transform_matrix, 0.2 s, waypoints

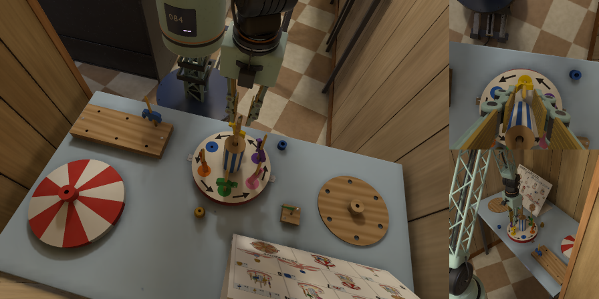R 571 335 173, 0 0 -100, 0 100 0, 32. Camera 994 367 733, -48 -8 -88, -25 97 5
matrix: -1.000 -0.002 0.001 0.571 -0.002 1.000 0.002 0.335 -0.001 0.002 -1.000 0.173; gripper: 0.032

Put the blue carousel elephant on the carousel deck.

matrix: -1.000 -0.002 0.001 0.572 -0.002 1.000 0.002 0.316 -0.001 0.002 -1.000 0.211; gripper: 0.036
